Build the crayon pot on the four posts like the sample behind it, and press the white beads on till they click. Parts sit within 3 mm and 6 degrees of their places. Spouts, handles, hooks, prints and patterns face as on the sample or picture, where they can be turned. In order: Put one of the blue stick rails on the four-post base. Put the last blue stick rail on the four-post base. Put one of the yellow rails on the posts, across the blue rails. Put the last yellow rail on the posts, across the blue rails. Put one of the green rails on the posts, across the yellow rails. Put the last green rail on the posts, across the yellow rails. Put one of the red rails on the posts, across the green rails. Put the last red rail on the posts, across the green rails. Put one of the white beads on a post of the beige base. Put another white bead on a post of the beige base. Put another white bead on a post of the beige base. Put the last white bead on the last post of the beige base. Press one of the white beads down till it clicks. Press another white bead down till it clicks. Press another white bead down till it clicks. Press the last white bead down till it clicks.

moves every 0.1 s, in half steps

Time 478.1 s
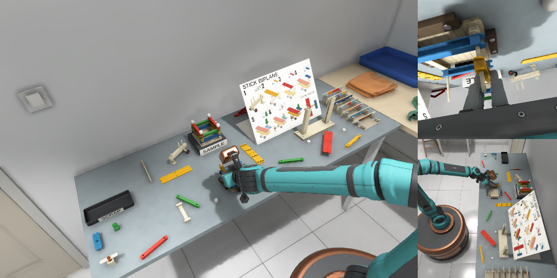C543 R500712423464565567412500453011

R501526498
hold
hold
hold
hold
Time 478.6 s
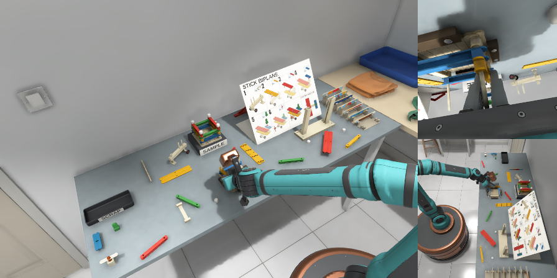C543 R500715423464565567412500453011

R502498501500498500517
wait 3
R501498498
hold
hold
R501486498
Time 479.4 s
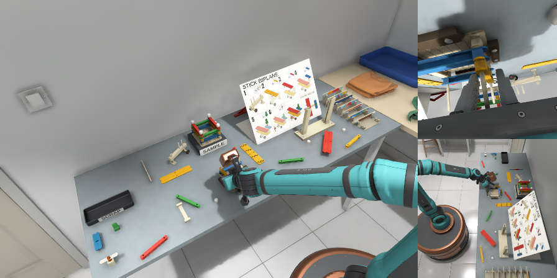C543 R500716423464565567412500453028

R503470499
R512444502500504500500
R528424508500508500500
R562420519500518500500
R595426530500526500500
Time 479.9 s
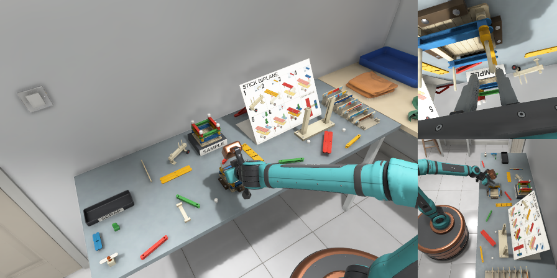C543 R505705425467565569410500457028

R626448540498534499500
R643468546498540499500
R653486549496542498500
R657496549498544499500
R660502548496544498500
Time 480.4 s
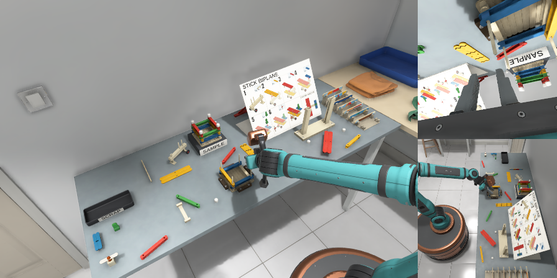C543 R531700433485566573402500480028

R658504547498544499500
R658506547498546499500
R658506547498546499500
R658506547498546499500
R659504546496544498500
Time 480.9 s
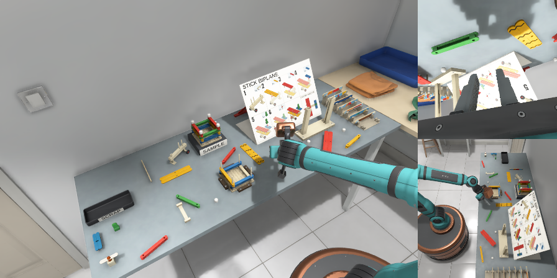C543 R561701442506568573400499509028

R659504546496544498500
R659504546496544498500
R657506545498546499500
R657506545498546499500
R657506545498546499500
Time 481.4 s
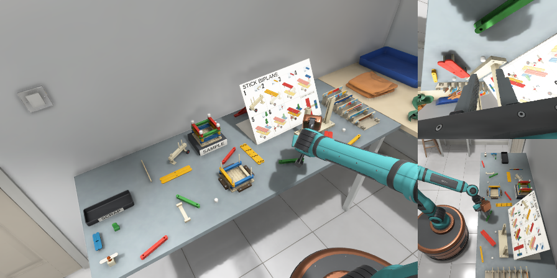C543 R590703451526569567407500537028

R658504543498544499500
R658504543498544499500
R656506542497544501500
R656506544497544501500
R656508544497544501500
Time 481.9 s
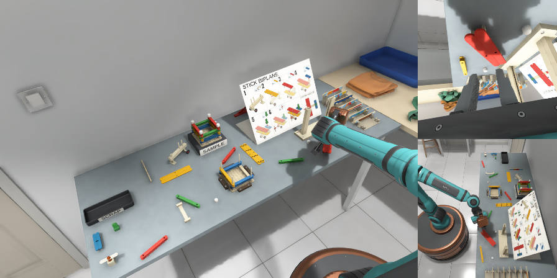C543 R619704459542571556421500561028

R656516544498544499500
R649526543498540499500
R630548541500534500500
R605562537500524500500
R571564528500516500500
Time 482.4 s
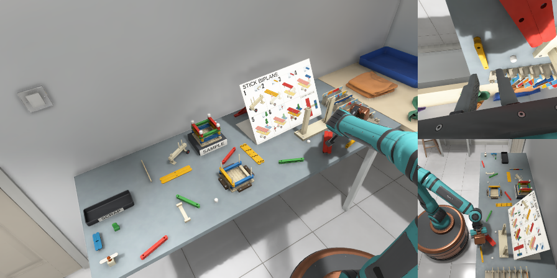C543 R644711467553572544436500577028

R544554519
R520534509
hold
R503504499501500498500
hold
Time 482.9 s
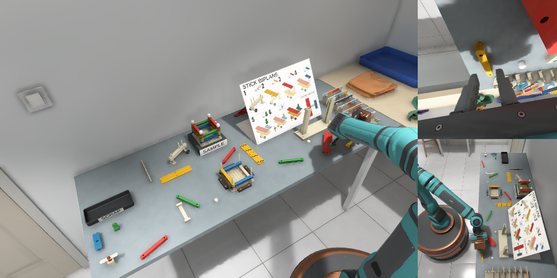C543 R648717469555572543438500579028

hold
hold
R504504502
R509512505
R513522509
R517530511
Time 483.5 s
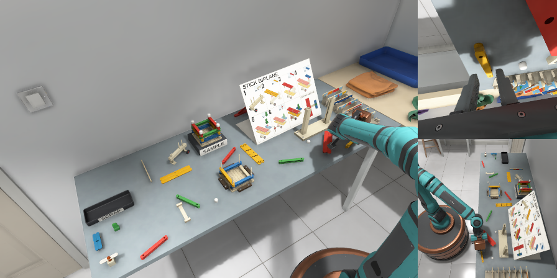C543 R649719469555572543438500579028

R517530511
R513526509
R509516505
hold
hold
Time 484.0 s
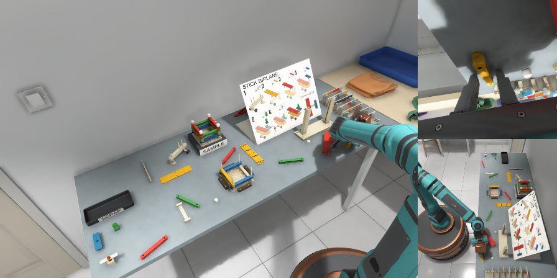C543 R651723471555572543438500579028

hold
hold
R499498497500500500472
hold
hold
hold
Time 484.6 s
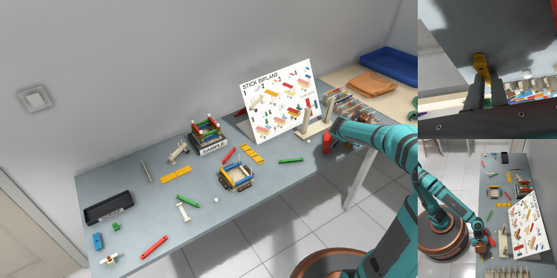C543 R651724471555572543438500579011

R501490498
R501478498
R489458494500496500500
R467438489500490500500
R435428482500480500500
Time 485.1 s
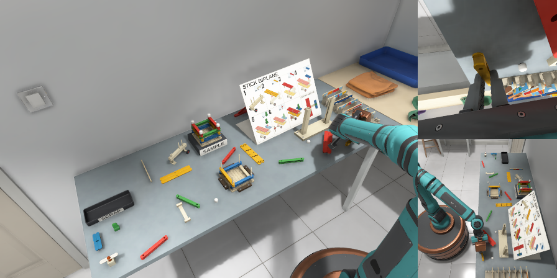C543 R649718471554572544436501577011

R400432472502470501500
R372446464502460501500
R355460457502456501500
R347468455500452500500
R344474453499450502500
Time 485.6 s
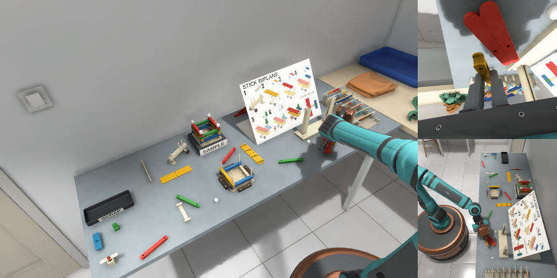C543 R625709465542571557419501559011

R343474455499450502500
R342476453499450502500
R342476453499450502500
R340476452499450502500
R339474453501450503500
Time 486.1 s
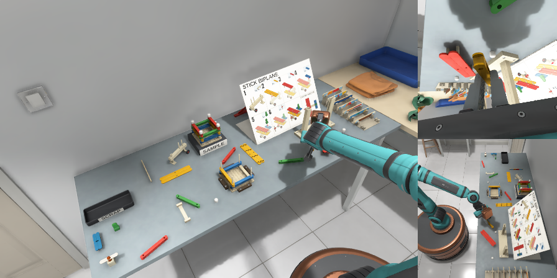C543 R595704456522572566405501530011

R339474453501450503500
R340474452501450503500
R340476452499450502500
R341476450499450502500
R339476449499450502500
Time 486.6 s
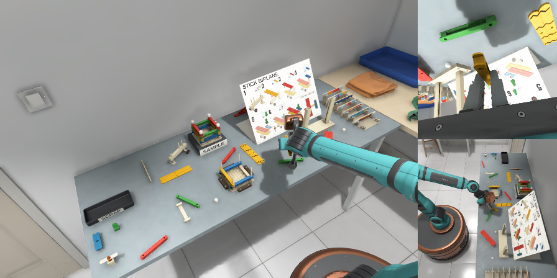C543 R565700448500572570400501499011

R339474449499450502500
R339474449499450502500
R339476449499450502500
R342478448499450502500
R353490452501454503500
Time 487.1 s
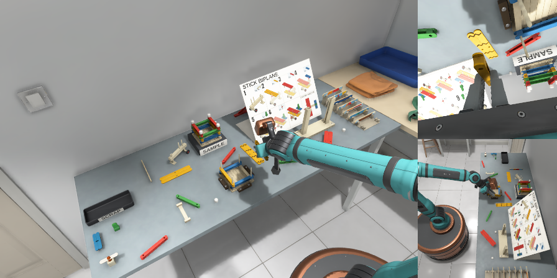C543 R535696439478572566405501468011

R375506459501460503500
R408522469499470502500
R443534479
R472532490
R489524494
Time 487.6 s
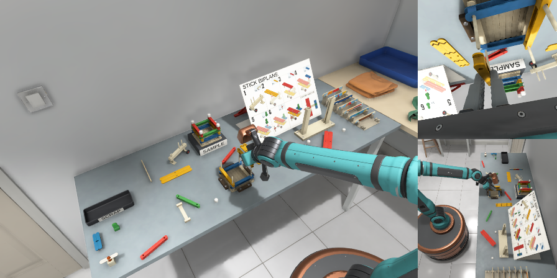C543 R520700434468572562412500453011

hold
hold
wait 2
R502500501
R503502499
R503504499
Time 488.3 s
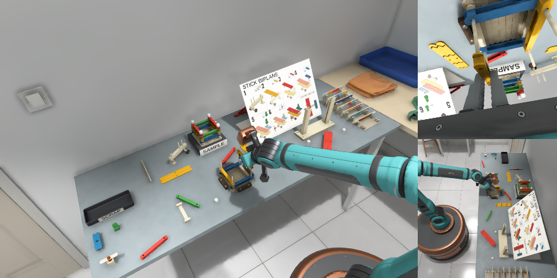C543 R520701434468572562412500453011

R503508499
R503510499
R502512501
R501508498
R501504498
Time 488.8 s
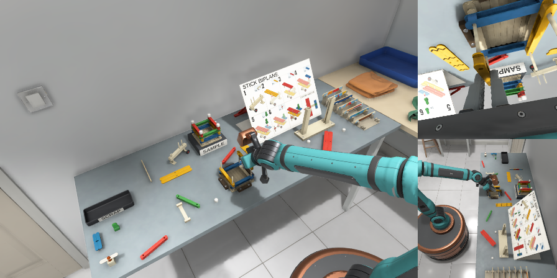C543 R520704434467572562412500453011

R501500498
hold
hold
R501512498
R501526498
R501538498
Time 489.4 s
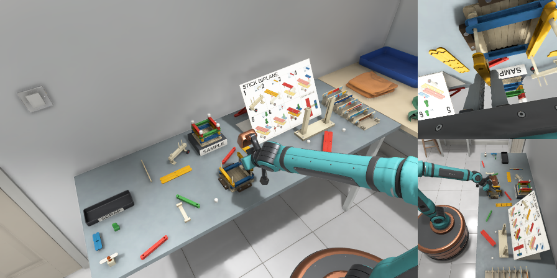C543 R520706434468572562412500453011

R501544498
R501546498
R503544499
R500534500
R503524499
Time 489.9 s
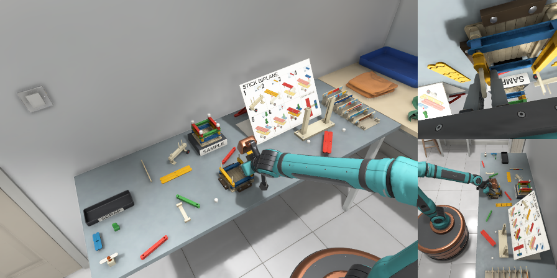C543 R520714434468572562412500453011

R501514498
hold
hold
hold
R501498498500500500517
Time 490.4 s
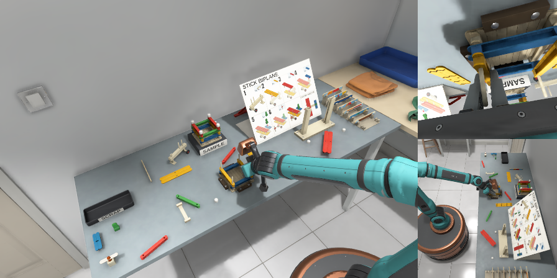C543 R520716434468572562412500453014

hold
hold
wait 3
R503484499
R501470498
R492444494502496501500
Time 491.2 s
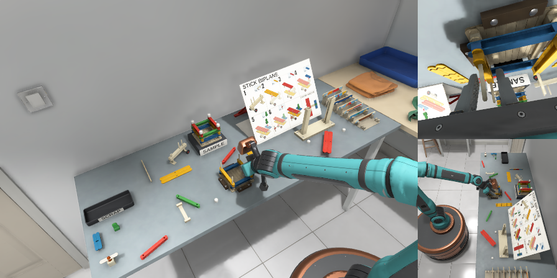C543 R520714434468572562412500453028

R480426483502492501500
R453424461502484501500
R425432440504476502500
R400456420504468502500
R383476409504464505500
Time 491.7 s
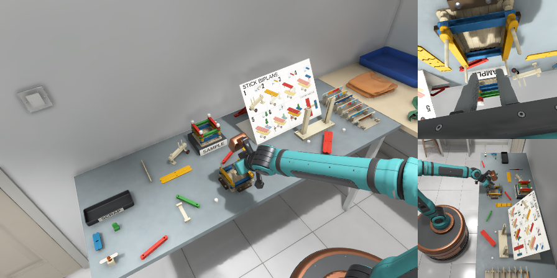C543 R509702425460570558418501443028

R378492401504460505500
R374504400504460505500
R374512397503458504500
R373516399502458505500
R373526401502460505500
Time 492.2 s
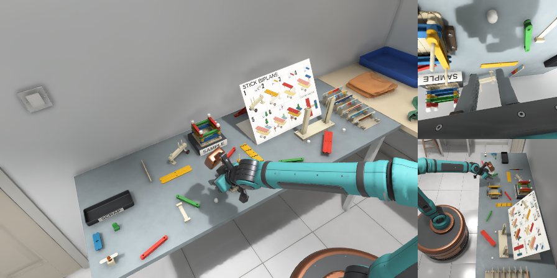C543 R485703407444568548435501424028

R378536410502462505500
R392554431502470505500
R412566453500476504500
R438566476
R462556491
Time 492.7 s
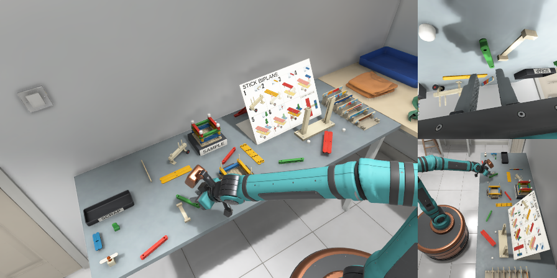C543 R467713397436566538449500414028

R482536500
R494518499
hold
hold
hold
R496506503
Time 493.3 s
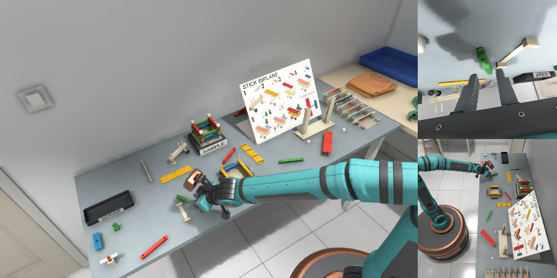C543 R465717397435566537450500413028

R493512505
R484524509
R481530510
R481532510
R486526509
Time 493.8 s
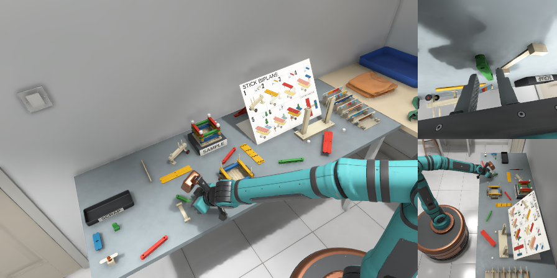C543 R462722398435566537450500413028

hold
hold
R500500500
hold
hold
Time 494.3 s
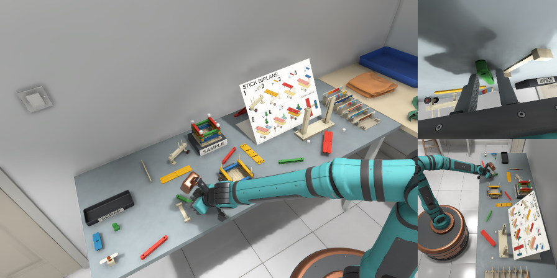C543 R461724399435566537450500413028

hold
R503498499500498500472
hold
hold
hold
R501496498
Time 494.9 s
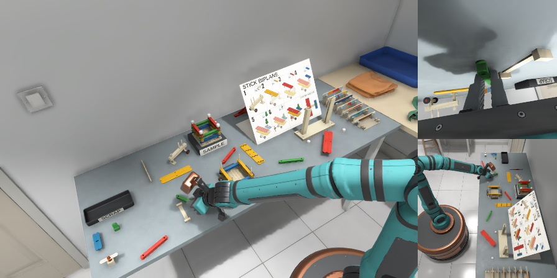C543 R461724399435566537451500413011

R501486498
R502470501
R505440503
R512416504502496501500
R520412506500490500500
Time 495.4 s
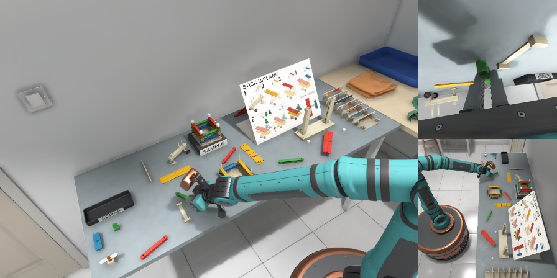C543 R461717399435566537451500413011

R529424509500486500500
R535436512500482500500
R538444513500480500500
R548450516500474500500
R556456518500470500500
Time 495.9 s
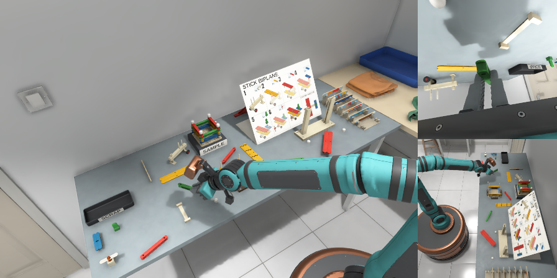C543 R468705402432567529461500408011

R566460521500464500500
R575462526499460502500
R584466529499454502500
R591470533501452503500
R596474533501450503500
